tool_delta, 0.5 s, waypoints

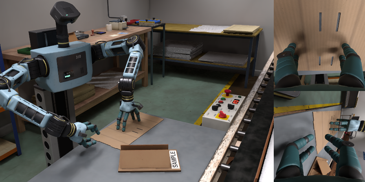R -213 650 1127, 53 58 62, 37 -82 44, 27, tips 19 -22 131, 19 22 131, -19 22 131, -19 -22 131. L -58 693 1330, 0 100 0, -59 0 -81, 112, tips 19 66 131, 19 -68 131, -19 -68 131, -19 65 131. Base. Camera 708, -1 36 93, 100 2 0

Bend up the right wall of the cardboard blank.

R499499500500500500501t500500499i500500500m500500500r500500500 L497526505500499509500t500501500i500504501m500505501r500501500 B500500500
